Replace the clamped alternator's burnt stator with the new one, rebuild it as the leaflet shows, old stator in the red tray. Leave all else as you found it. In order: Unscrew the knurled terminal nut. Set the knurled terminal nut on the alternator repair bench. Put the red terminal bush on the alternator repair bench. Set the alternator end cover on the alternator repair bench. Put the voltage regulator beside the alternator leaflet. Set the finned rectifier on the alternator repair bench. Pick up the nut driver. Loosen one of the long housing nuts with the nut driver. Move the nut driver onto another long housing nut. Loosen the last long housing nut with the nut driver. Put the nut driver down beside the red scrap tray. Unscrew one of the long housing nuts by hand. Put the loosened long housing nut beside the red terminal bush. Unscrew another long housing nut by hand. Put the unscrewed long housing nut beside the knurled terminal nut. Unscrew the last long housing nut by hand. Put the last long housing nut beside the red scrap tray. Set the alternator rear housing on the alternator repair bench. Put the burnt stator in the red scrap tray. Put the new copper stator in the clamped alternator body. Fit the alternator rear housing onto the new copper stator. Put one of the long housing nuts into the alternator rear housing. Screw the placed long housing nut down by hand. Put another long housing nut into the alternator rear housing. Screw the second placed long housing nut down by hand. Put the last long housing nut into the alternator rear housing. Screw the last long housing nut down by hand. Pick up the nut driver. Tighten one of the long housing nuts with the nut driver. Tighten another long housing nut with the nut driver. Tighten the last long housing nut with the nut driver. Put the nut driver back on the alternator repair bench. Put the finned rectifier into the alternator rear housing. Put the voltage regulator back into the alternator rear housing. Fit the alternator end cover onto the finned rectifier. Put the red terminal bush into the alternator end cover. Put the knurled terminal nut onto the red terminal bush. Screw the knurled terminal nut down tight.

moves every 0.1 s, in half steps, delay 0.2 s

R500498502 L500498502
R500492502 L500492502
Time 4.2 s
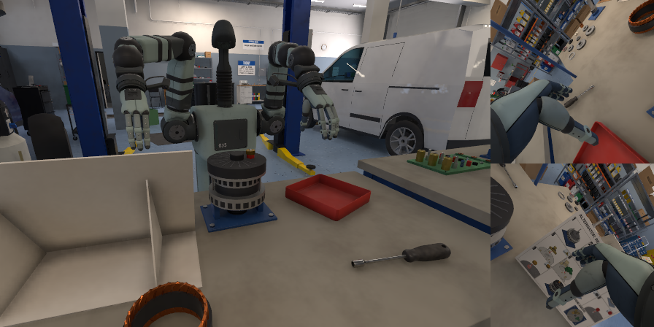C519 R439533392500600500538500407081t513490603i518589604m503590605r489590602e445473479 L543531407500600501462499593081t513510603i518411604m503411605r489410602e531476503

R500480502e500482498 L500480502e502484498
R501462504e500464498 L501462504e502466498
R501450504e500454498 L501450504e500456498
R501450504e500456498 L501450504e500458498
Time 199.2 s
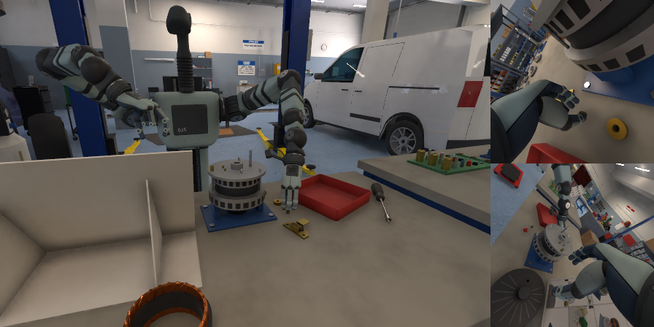C519 R436534412516599498597484482057t513505605i520575606m505574606r492534555e348488460 L529585414500600500521500598019t513476604i518444605m504444605r489444602e540501499

R458498454506530517500 L471388498500494500500t500498500i500502500m500502500
R466498464505524515500 L471390498500494500500t499503501i500500501m500501500
R477498476504516509500 L467392497500494500500t500498500i500501500
R488500490501508506500 L454396497500494500500t500502501
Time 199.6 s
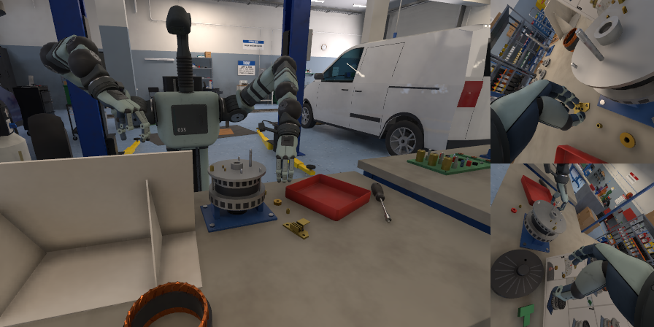C519 R427534402504600499592496460057t513505605i520575606m505574606r492534555e352484461 L524562414500600500517500599016t513474604i518445605m504444605r489445602e536489504

L442406496500492500500
L421430492500492500500i500499500
L403458487500492500500
L393490487500492500500e448490466
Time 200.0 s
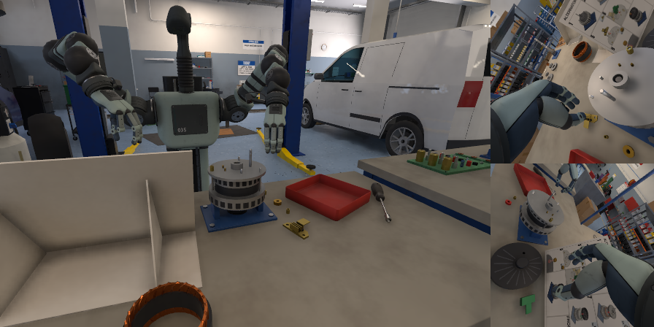C519 R424534400500600500590500456057t513505605i520575606m505574606r492534555e354482461 L514542413500600500512500599017t513476605i518446605m504445605r489445602e527479507

L391514488500494502500
R500498502 L396528489500494502500
L404528489500494500500
L423522491
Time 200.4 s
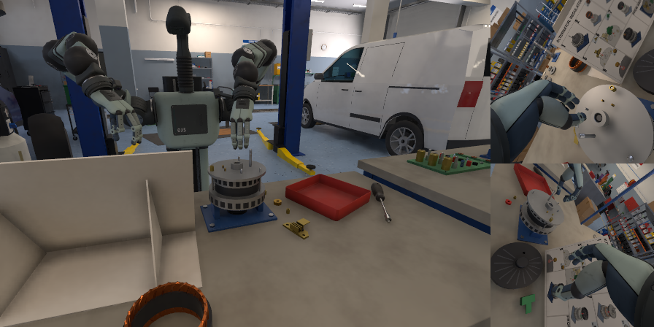C519 R424535400500600500590500456057t513505605i520575606m505574606r492534555e354482461 L491541409500600500507500600018t513476605i518445605m504445605r489445602e516476501

L446514495500498500500
L475508499
hold
hold
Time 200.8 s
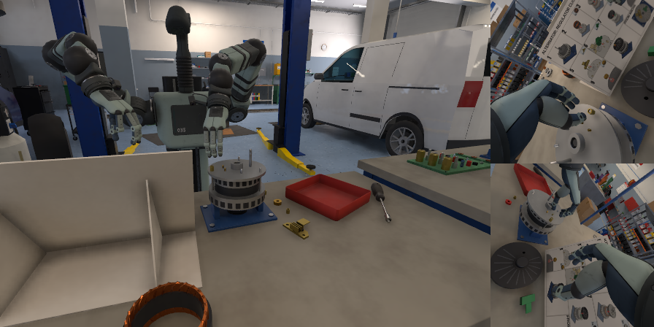C519 R424534400500600500590500456057t513505605i520575606m505574606r492534555e354482461 L476545408500600500504500600018t513476605i518445605m504445605r489445602e506476495

hold
hold
hold
hold
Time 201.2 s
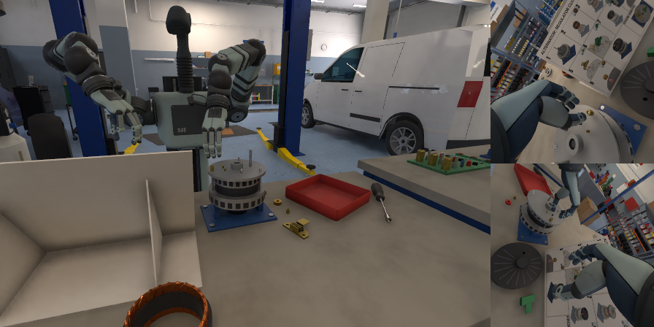C519 R424534400500600500590500456057t513505605i520575606m505574606r492534555e354482461 L476546408500600500504500600018t513476605i518445605m504445605r489445602e506476494

hold
R505500503 L503498504
hold
hold
hold
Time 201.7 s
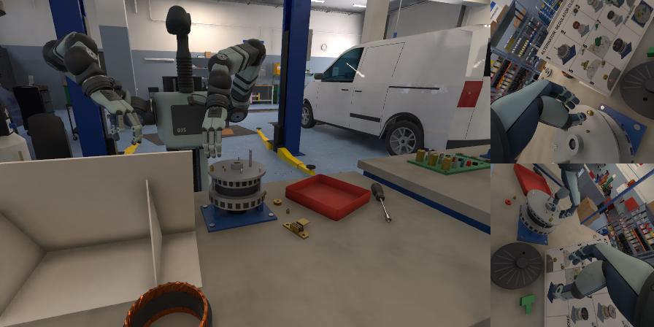C519 R424535400500600500590500456057t513505605i520575606m505574606r492534555e354482461 L476545408500600500504500600018t513476605i518445605m504445605r489445602e506476494

L502518502
L502538502
L502544502
L501536504
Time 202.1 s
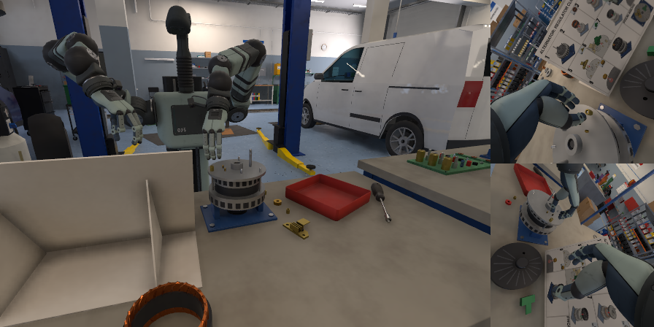C519 R425535400500600500590500456057t513505605i520575606m505574606r492534555e354482461 L476548408500600500504500600018t513476605i518445605m504445605r489445602e506476494

L501522514
L505508525
L521498520
L532498506i500502500
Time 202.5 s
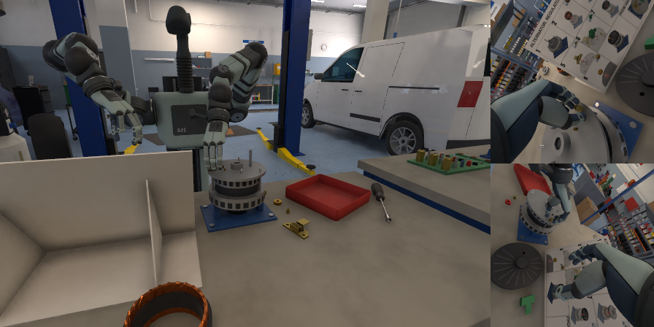C519 R425535400500600500590500456057t513505605i520575606m505574606r492534555e354482461 L477555409500600500504500600018t513476605i518445605m504445605r489445602e507479492

L529500480i499506499
L511498463i499507499
L488498470i500502500
L471498490
